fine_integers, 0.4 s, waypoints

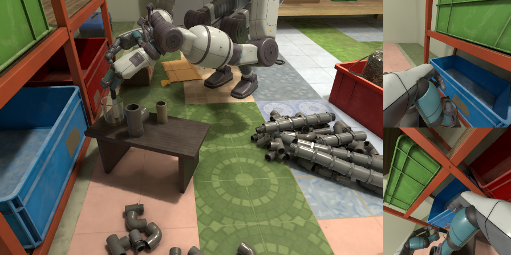R 735 -23 412, 68 71 -19, 67 -70 -22, 119, tips 21 -14 152, 30 130 154, 6 130 155. L 873 62 362, 20 -65 -73, -96 -30 0, 23, tips 24 -27 134, 25 -87 135, 9 -54 86. Camera 1342 839 783, -62 -54 -58, -66 75 0
73526,-2260,41247,-19469,-5762,-14571,11900,2129,-1354,15192,2995,12955,15362,574,13023,15453,87333,6248,36250,20769,-15326,8162,2286,2418,-2703,13434,2540,-8671,13486,872,-5388,8620

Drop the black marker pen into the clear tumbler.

73521,-2254,41256,-19481,-5761,-14568,11900,2125,-1353,15192,2996,12954,15362,572,13023,15453,86108,10421,41445,20196,-14981,8822,3889,2041,-1614,14648,2196,-9809,14563,872,-5443,9205
